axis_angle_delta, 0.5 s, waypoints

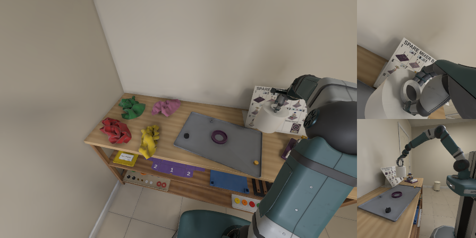R 683 -210 297, 3 -1 -100, 94 -35 3, 47, tips 15 18 124, 24 80 125, 6 80 125. Base. Camera 20 190 780, 69 15 -71, 21 -98 0

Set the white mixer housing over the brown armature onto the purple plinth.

position: -3.7 -18.5 4.8; rotation: -0.03 0.00 -1.00 15.2; gripper: 3.3; thumb: 0.2 3.1 -0.9; index: -0.1 -1.7 -0.3; middle: 0.0 -1.7 -0.4
base: 0.0 0.0 0.0
